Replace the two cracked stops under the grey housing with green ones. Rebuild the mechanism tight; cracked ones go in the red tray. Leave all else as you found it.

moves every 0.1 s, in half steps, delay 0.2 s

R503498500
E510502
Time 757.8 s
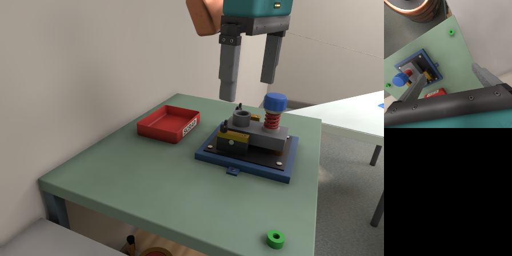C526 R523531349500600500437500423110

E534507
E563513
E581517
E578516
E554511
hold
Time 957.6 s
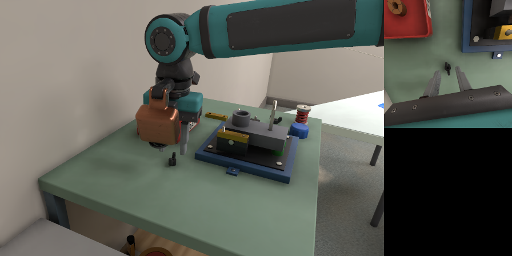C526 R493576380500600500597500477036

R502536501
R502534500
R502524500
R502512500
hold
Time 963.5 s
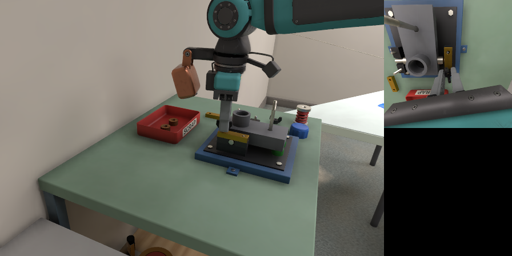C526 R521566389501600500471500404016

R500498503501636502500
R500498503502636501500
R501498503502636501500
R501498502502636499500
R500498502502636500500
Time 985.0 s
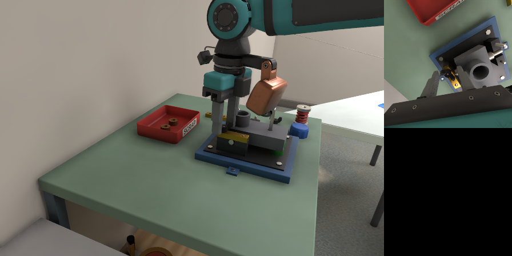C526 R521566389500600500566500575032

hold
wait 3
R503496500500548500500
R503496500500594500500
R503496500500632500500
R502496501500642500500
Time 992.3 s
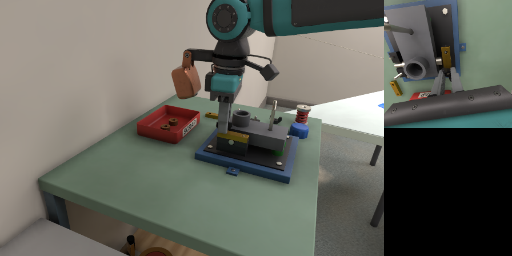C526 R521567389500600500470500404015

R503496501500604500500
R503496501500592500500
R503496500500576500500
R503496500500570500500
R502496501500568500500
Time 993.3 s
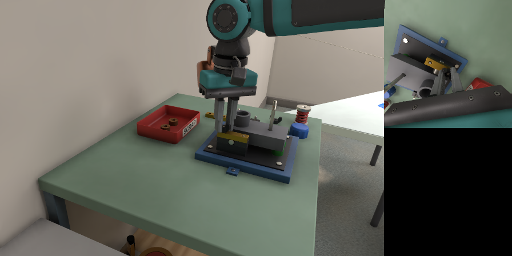C526 R521567389500600500402500480015

R502498500500490500500
hold
hold
hold
hold
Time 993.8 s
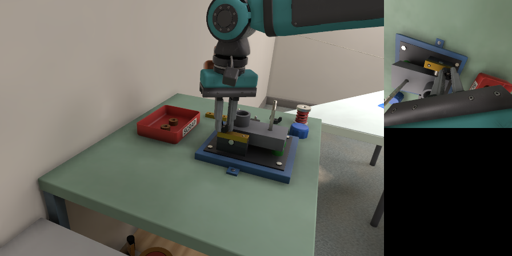C526 R521567389500600500401500485015

R502498498500498500529
hold
hold
hold
hold
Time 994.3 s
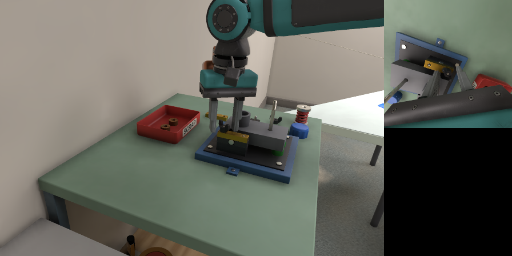C526 R521567389500600500401500484044

hold
R502480500
R502462500500500502500
R501434504
R504422513500504502540
R503432543500512500500
R505458580500524500500
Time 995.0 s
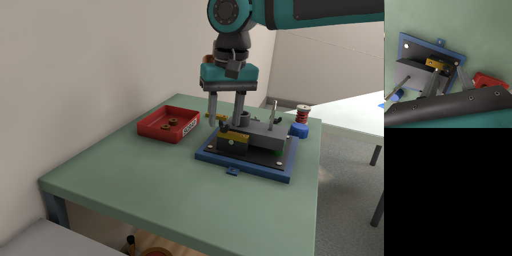C526 R521562389500600500401500483044

R505482618500534500500
R507496640500540500500
R507504651500544500500
R509518654500544500500
R507550656502544500500
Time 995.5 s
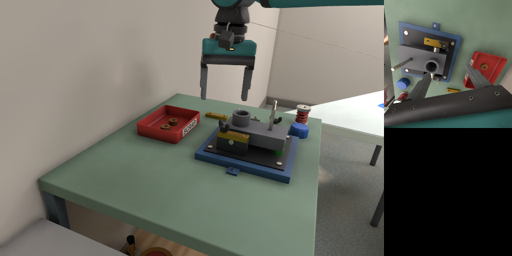C526 R521553406499600500400499500084

R507582653502544500500
R506606633502540500500
R506610606502532499500
R505588564502520499500
R503560531
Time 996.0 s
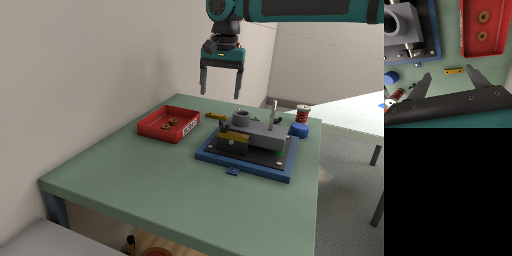C526 R522565438500600500405500532084

R501530506
hold
R501502497
hold
hold
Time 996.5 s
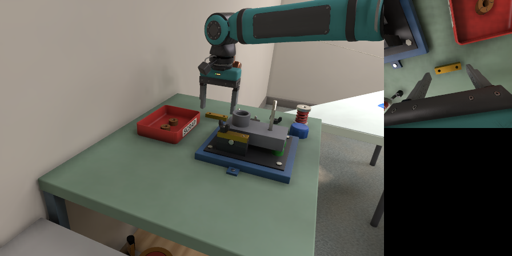C526 R523578447500600500408500540084

hold
hold
R499498498
R498498496
hold
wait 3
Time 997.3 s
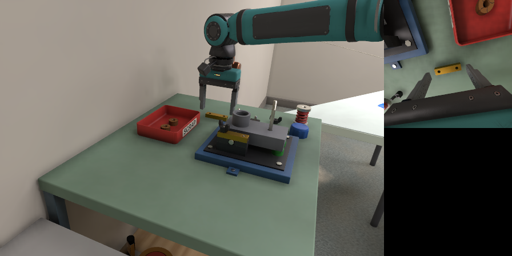C526 R523578446500600500408500540084

R501508497
R501520497
R501528497
R502526499
R502516499
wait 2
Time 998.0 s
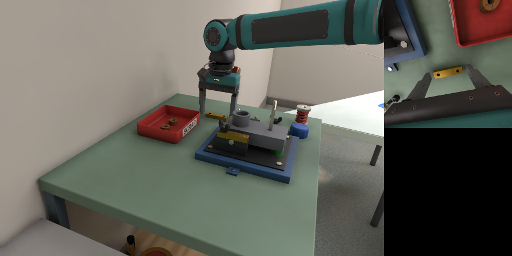C526 R523582446500600500408500540084

R501496497500500500472
hold
hold
hold
hold
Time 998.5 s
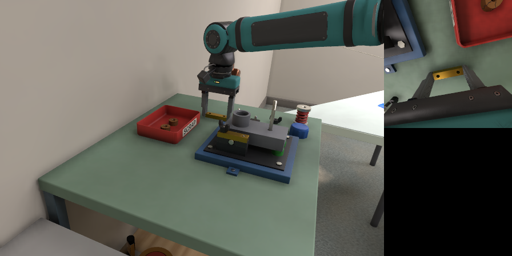C526 R523584446500600500408500540067

hold
R500484500
R503468497
R510440483
R520416461
R535396430
R548392405
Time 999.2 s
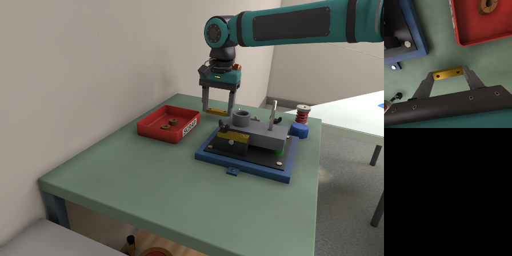C526 R524576444500600500408500540068

R560404387
R562426381
R555460391
R546488410
R531510441
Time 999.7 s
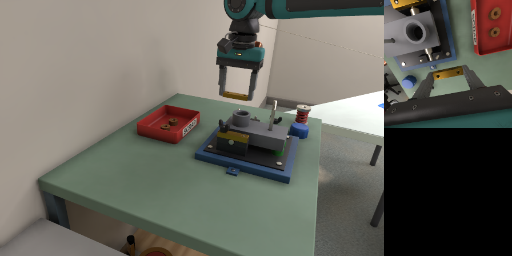C526 R534559425500600501408500540068

R519520468
hold
R503508497
hold
hold
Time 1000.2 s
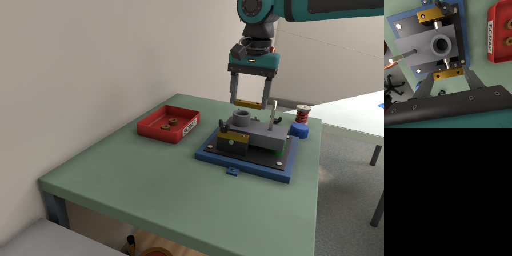C526 R539561415500600500408500540068

hold
R502498499
R502500499
R502504499
R502508499
R502512499
R502512499
R502512499
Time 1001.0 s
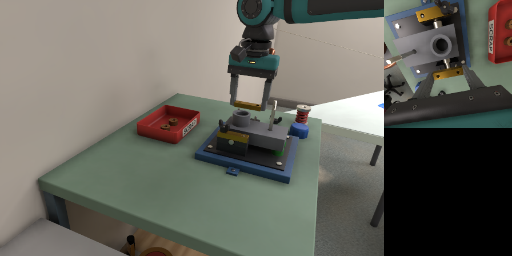C526 R539563415500600500408500540068

R502512499
R501512497
R501512497
R501512497
R502512499
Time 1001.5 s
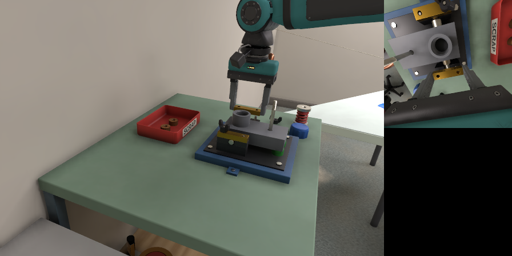C526 R539566415500600500408500540068

R502510499
R502510499
R502508499
R502506499
hold
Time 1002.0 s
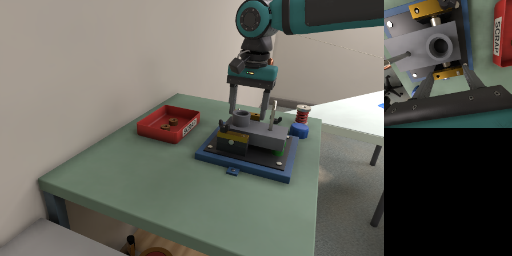C526 R539569415500600500408500540068

hold
hold
hold
R502500499500500500516
hold
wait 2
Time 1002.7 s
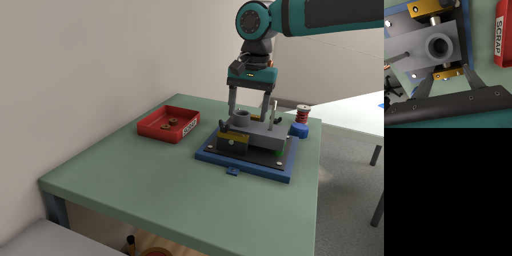C526 R539570415500600500408500540084

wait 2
R501482497
R501462497
R501430497
R503412501500496500500
R502420510500480500500
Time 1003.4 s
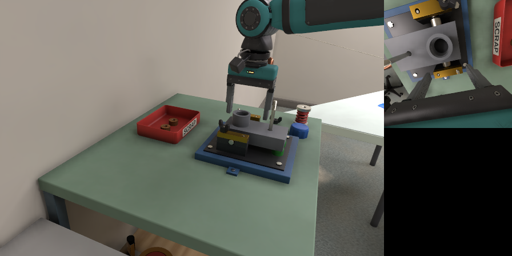C526 R539567415500600500408500540084

R505444522498456501460
R507472538498426501460
R508490550500404500460
R510496559500390500475
R512502561500384500500
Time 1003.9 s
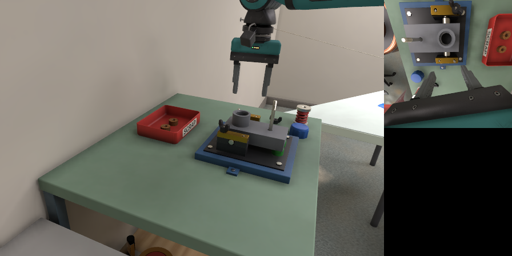C526 R539554419500600499401500513050

R512512562500382502500
R512530560499380502500
R511556561502380501500
R510574559502382501500
R509584555500392500500
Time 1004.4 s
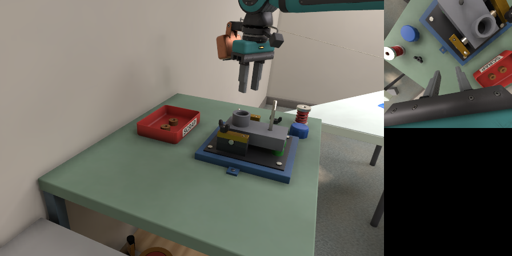C526 R541559433500600499430499428036

R508582548500406500500
R506564532500434500500
R505544517500460500500
R503522505
R502508500
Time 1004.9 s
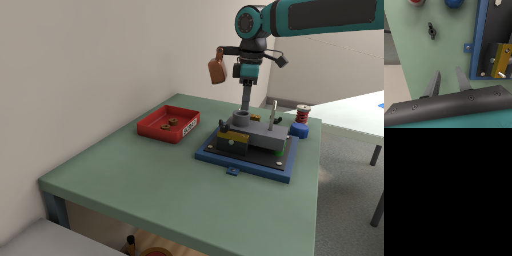C526 R543575443500600499485499401036

hold
hold
hold
R502480498
R508462497502502502500
R536442495502506502500
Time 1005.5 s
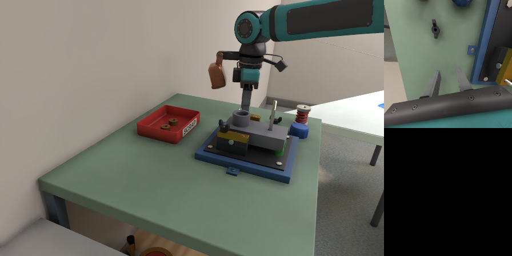C526 R543576443501600499487499401036

R568438493500512500500
R604452492500520500500
R620478491500522500500
R606516490500520500500
R574544492500514500500
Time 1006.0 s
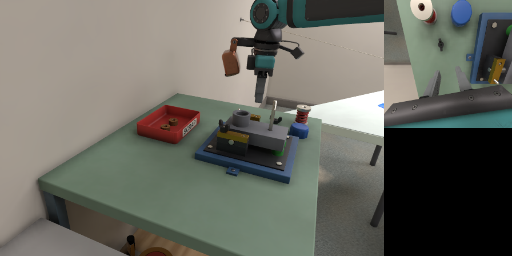C526 R554566442500600500480500402036

R536558495
R514552498
R504530499
R501512498
hold
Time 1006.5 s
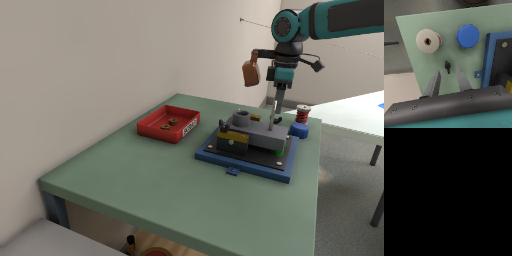C526 R566575441500600499472499404036

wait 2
R501506498
R501516498500502500500
R501528498
R501536498
R501534498
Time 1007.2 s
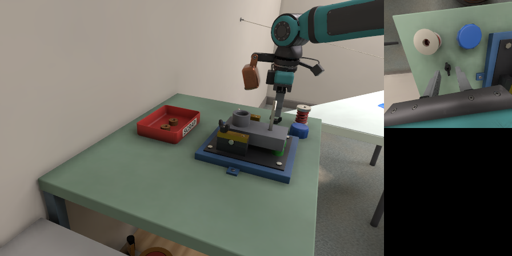C526 R567577441500600500472500404036

R501526498
hold
hold
R500498500
R500498500502500499471
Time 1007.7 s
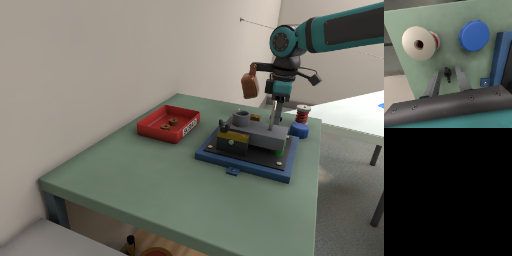C526 R567584441500600499471499404036

hold
hold
hold
hold
hold
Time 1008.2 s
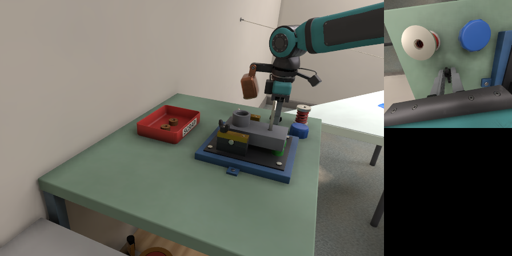C526 R567584441500600500471500404016

R498482494500494500500
R493466492500482500500
R480434483500454500500
R466410474500426500500
R454390466500402500500
R449388462500390500500
R447408460498384500500
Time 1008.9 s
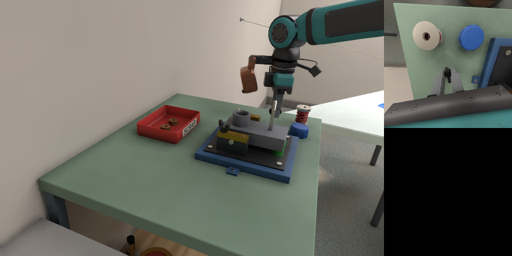C526 R563573438500600500499500400016

R448436459498382500500
R447468460498382499500
R448488459500382500500
R446502461500382500500
R447508460500380500500
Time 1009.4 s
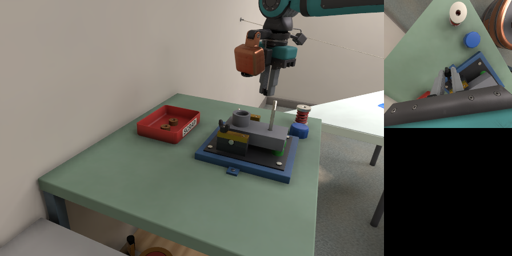C526 R552558431500600500574500433016

R446510460500380500500
R448510460500382500500
R449510460500384500500
R452508462500390500500
R460506469500410500500
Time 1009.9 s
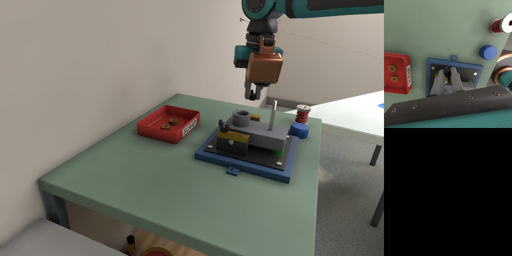C526 R542560423500600500600500505016

R470502477499434502500
R485500487499464502500
hold
R501498498500496500500
hold
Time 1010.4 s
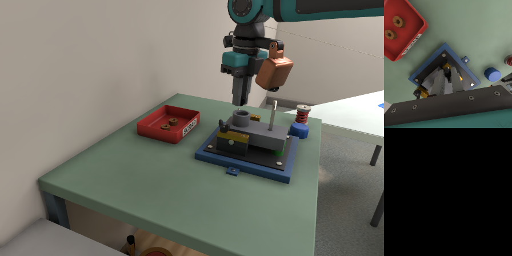C526 R533561417500600500579500562016

hold
R501498498
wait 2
R502500501500498500500
R502504501
R502508501
R501512498
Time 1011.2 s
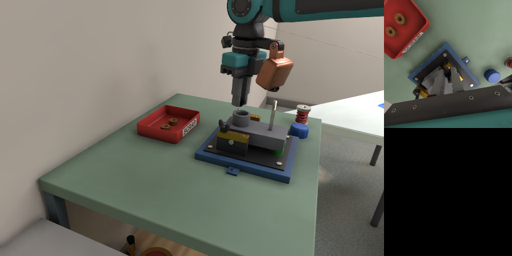C526 R533562417500600500577500563016

R501512498
R501512498
R501512498
R501510498
hold
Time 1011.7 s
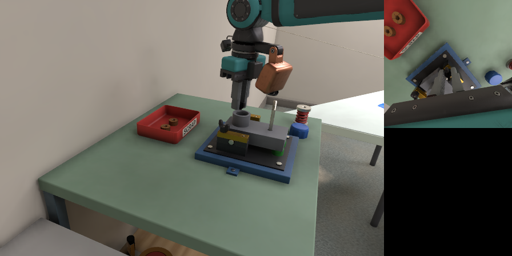C526 R533564417500600500577500564016

R501500498
hold
hold
R501500498500544500500
R501500498500588500500
R501500498500624500500
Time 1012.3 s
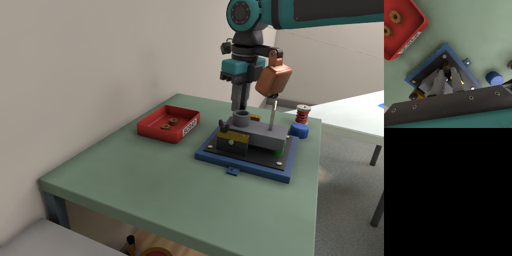C526 R533566417500600500579500561016

R501500498500632500500
R501500498500634500500
R500500498500636500500
R500500498500636500500
R499500498500636500500
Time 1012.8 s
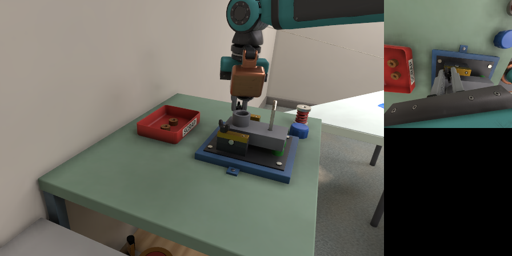C526 R534566417500600500599500483016

R499500498500636500500
R499500498500636500500
R498500499500636500500
R498500499502636501500
R498500499502636501500
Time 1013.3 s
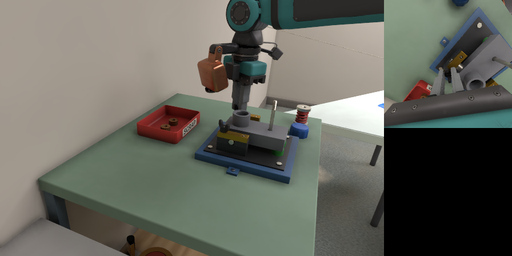C526 R534566417501600500531499405016

R498500500502636500500
R498500500500634502500
R498500501501634502500
R500500500501636502500
R500500500503636500500
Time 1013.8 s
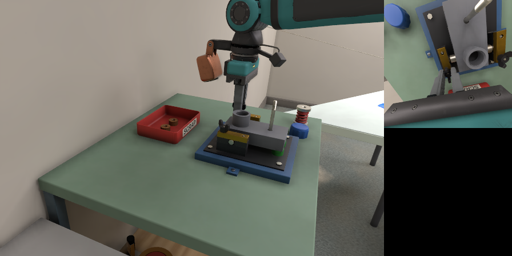C526 R534566417500600499447500415016

R500500500502636501500
R498500499502636501500
R500500500500636500500
R500500500500636500500
R500500500500636500500
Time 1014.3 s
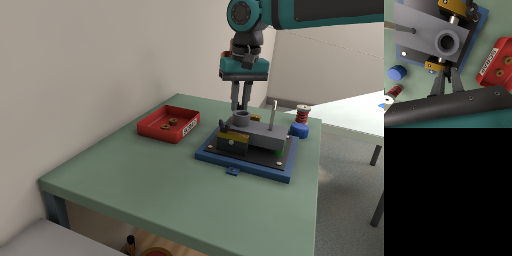C526 R533566417500600500400500497016

R500500500500636500500
R500500500500636500500
R500500500500634500500
R500500500500634500500
R500500500500636500500
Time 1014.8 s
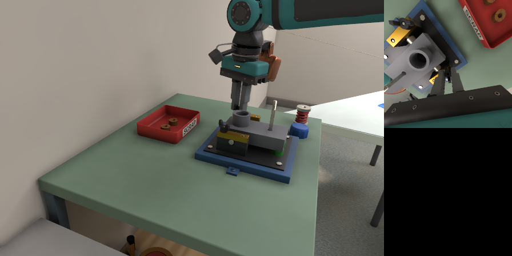C526 R533566417500600500450500586016

R500500500500636500500
R500500500500630500500
R500500500500592500500
R500498500500550500500
hold
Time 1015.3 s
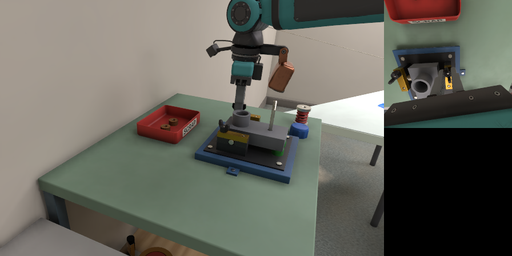C526 R533566417500600500538500592016

hold
hold
R502498499
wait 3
R502498499500500500528
hold
hold
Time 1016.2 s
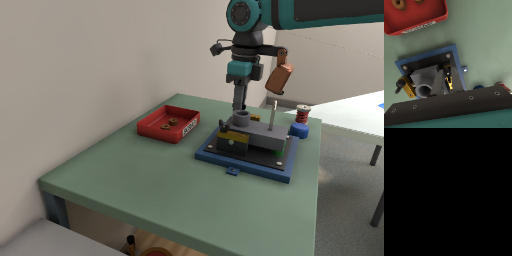C526 R533566417500600500545500589017

hold
R501496497500496500500
R501498497500462500500
R499498498500418500500
R500498500500380500500
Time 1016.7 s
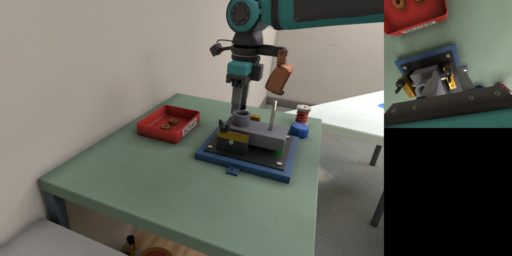C526 R533566417500600500541500591044

R500498500500362500500
R502498500500356500500
R502498498500356500500
R503498499500356500500
R501498498500356500500
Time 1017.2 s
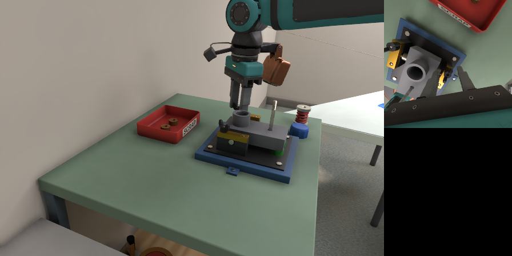C526 R533566417500600500450500586044

R501498499500356500500
R502496499501356502500
R502496499501356502500
R502496498500356502500
R502498498500356500500
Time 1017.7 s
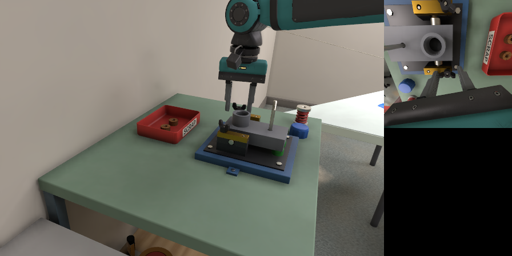C526 R533566417500600500400500500044

R502498498500356500500
R503498499500356500500
R503498500500358500500
R501498499500358500500
R502498499500356500500
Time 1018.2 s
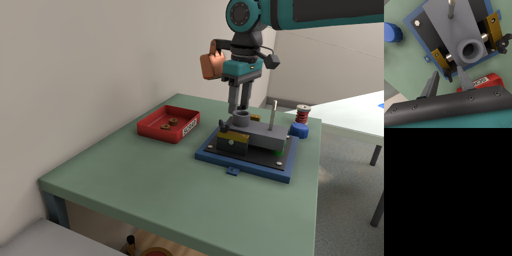C526 R533566417500600500450500413044

R502496499500356500500
R502496500500356500500
R502496500498356500500
R501498498498356499500
R501498498500356500500
